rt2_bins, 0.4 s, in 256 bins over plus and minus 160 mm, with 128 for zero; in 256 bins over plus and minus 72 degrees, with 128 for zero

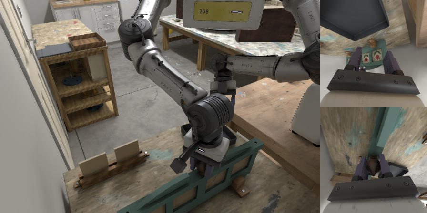R 617 -7 1004, 0 0 -100, -35 -94 0, 30. L 295 54 972, 55 14 -82, 5 98 20, 56. Base. Camera 970 -24 1443, -79 -21 -58, -24 97 -2

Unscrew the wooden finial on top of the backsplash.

0 128 128 128 128 128 206 132 128 128 128 128 128 128 103 128 128 128
